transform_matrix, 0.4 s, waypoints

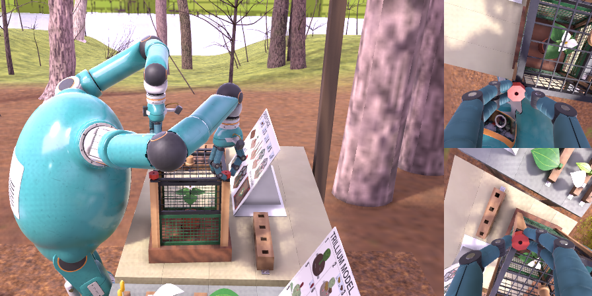R 335 -386 299, 0 -1 -100, -100 -4 0, 18, tips 0 -17 144, 12 17 146, -12 20 146. L 222 -109 300, -1 0 -100, -27 -96 0, 18, tips 0 17 145, 12 -17 146, -12 -18 146. Base. Camera -313 -1575 974, 43 81 -40, 89 -46 2
right matrix: 0.036 -0.999 -0.003 0.335 -0.999 -0.036 -0.007 -0.386 0.007 0.003 -1.000 0.299; gripper: 0.018; thumb: 0.000 -0.017 0.144; index: 0.012 0.017 0.146; middle: -0.012 0.020 0.146
left matrix: 0.962 -0.273 -0.010 0.222 -0.273 -0.962 0.001 -0.109 -0.010 0.002 -1.000 0.300; gripper: 0.018; thumb: 0.000 0.017 0.145; index: 0.012 -0.017 0.146; middle: -0.012 -0.018 0.146
base: 0.000 0.000 0.000

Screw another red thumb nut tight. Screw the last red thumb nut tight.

right matrix: 0.025 -1.000 0.000 0.335 -1.000 -0.025 -0.006 -0.385 0.006 0.001 -1.000 0.299; gripper: 0.004; thumb: 0.000 0.007 0.132; index: 0.012 -0.004 0.137; middle: -0.012 0.000 0.138
left matrix: 0.940 -0.341 -0.011 0.221 -0.341 -0.940 0.003 -0.109 -0.011 0.001 -1.000 0.301; gripper: 0.003; thumb: 0.000 -0.007 0.132; index: 0.012 0.003 0.138; middle: -0.012 0.001 0.138
